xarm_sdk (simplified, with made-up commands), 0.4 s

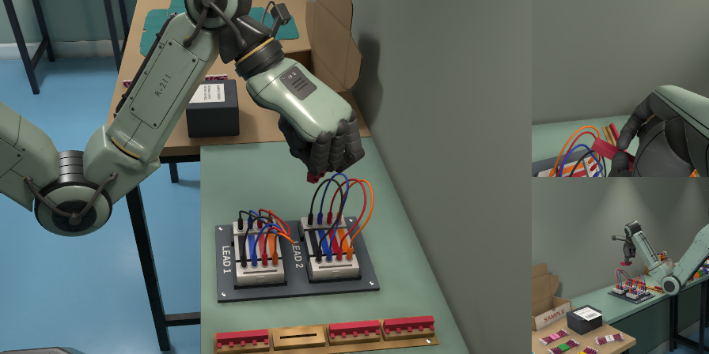R 650 22 192, 14 1 -99, 70 -71 9, 0, tips 22 44 129, 25 67 131, 8 54 76, -14 52 68. Base. Camera 516 -525 633, 8 77 -64, 100 -9 1
arm.set_servo_cartesian([649.6, 22.5, 191.6, 174.8, -6.1, 45.0])
arm.set_gripper_position(0)
arm.move_thumb(22.2, 43.7, 128.6)
arm.move_index(25.4, 66.8, 131.0)
arm.move_middle(8.2, 53.6, 75.6)
arm.move_ring(-14.2, 52.2, 67.6)
base.move(0.0, 0.0, 0.0)

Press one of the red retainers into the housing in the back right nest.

arm.set_servo_cartesian([661.0, 91.7, 180.5, 181.1, -6.3, 59.9])
arm.move_thumb(24.0, 52.5, 123.8)
arm.move_index(26.6, 58.8, 126.0)
arm.move_middle(8.2, 53.2, 76.4)
arm.move_ring(-13.8, 51.6, 67.9)
base.move(-0.2, 0.0, 0.0)
